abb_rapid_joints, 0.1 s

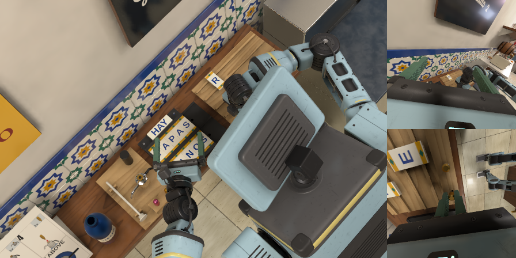R joints 105 32 -78 108 -97 99 165, 463 -118 40, -1 0 -100, -100 0 1, 14. L joints 35 128 19 139 0 -7 -38, 429 152 405, 72 -68 -12, -68 -73 10, 110. Torso joints 408. Base. Camera -101 394 1887, 33 -18 -93, -72 -69 -12
T_ROB_R: MoveAbsJ [105.1,32.0,-78.1,108.5,-97.1,98.8,164.6], vmax, fine, tool0;
T_ROB_R: g_MoveTo 14.5;
T_ROB_L: MoveAbsJ [34.6,127.6,19.4,139.5,-0.2,-7.0,-38.1], vmax, fine, tool0;
T_ROB_L: g_MoveTo 110.0;
Set_torso [407.6];
Set_base [0.0,0.0,0.0];

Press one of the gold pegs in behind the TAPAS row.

T_ROB_R: MoveAbsJ [107.2,26.5,-77.5,101.0,-96.2,100.1,162.8], vmax, fine, tool0;
T_ROB_R: g_MoveTo 0.0;
T_ROB_L: MoveAbsJ [34.5,127.5,19.3,139.4,-0.2,-6.9,-38.2], vmax, fine, tool0;
Set_base [0.0,0.2,0.0];
